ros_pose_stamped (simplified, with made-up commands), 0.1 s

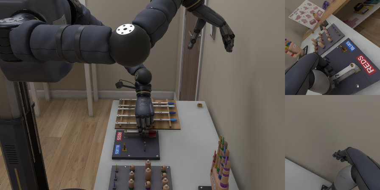R 608 -50 425, 0 0 -100, 100 0 0, 96, tips 15 -12 123, 21 106 124, 4 106 125, -13 107 122, -28 104 102. L 384 37 38, 3 -8 -100, -6 99 -9, 1, tips 15 -35 124, 16 -59 126, 7 -43 72, -10 -41 64, -22 -39 58. Camera 449 -951 699, -5 89 -45, 100 6 0
right_pose: {position: {x: 0.6081, y: -0.0503, z: 0.4250}, orientation: {x: -0.707, y: -0.707, z: 0.000, w: 0.000}}
right_gripper: {position: 0.0960}
right_thumb: {thumb_x: 0.0150, thumb_y: -0.0120, thumb_z: 0.1231}
right_index: {index_x: 0.0211, index_y: 0.1056, index_z: 0.1242}
right_middle: {middle_x: 0.0040, middle_y: 0.1063, middle_z: 0.1253}
right_ring: {ring_x: -0.0125, ring_y: 0.1067, ring_z: 0.1216}
right_little: {little_x: -0.0281, little_y: 0.1043, little_z: 0.1022}
left_pose: {position: {x: 0.3844, y: 0.0373, z: 0.0375}, orientation: {x: -0.031, y: 0.999, z: -0.042, w: 0.015}}
left_gripper: {position: 0.0015}
left_thumb: {thumb_x: 0.0149, thumb_y: -0.0347, thumb_z: 0.1243}
left_index: {index_x: 0.0156, index_y: -0.0592, index_z: 0.1258}
left_middle: {middle_x: 0.0067, middle_y: -0.0432, middle_z: 0.0719}
left_ring: {ring_x: -0.0097, ring_y: -0.0408, ring_z: 0.0636}
left_little: {little_x: -0.0216, little_y: -0.0392, little_z: 0.0579}

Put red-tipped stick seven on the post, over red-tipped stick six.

right_pose: {position: {x: 0.6079, y: -0.0501, z: 0.4251}, orientation: {x: -0.708, y: -0.707, z: 0.000, w: 0.000}}
left_pose: {position: {x: 0.3848, y: 0.0373, z: 0.0364}, orientation: {x: -0.031, y: 0.998, z: -0.043, w: 0.023}}
left_gripper: {position: 0.0001}
left_thumb: {thumb_x: 0.0150, thumb_y: -0.0366, thumb_z: 0.1244}
left_index: {index_x: 0.0156, index_y: -0.0580, index_z: 0.1252}
left_middle: {middle_x: 0.0066, middle_y: -0.0431, middle_z: 0.0722}
left_ring: {ring_x: -0.0097, ring_y: -0.0404, ring_z: 0.0639}
left_little: {little_x: -0.0214, little_y: -0.0392, little_z: 0.0584}
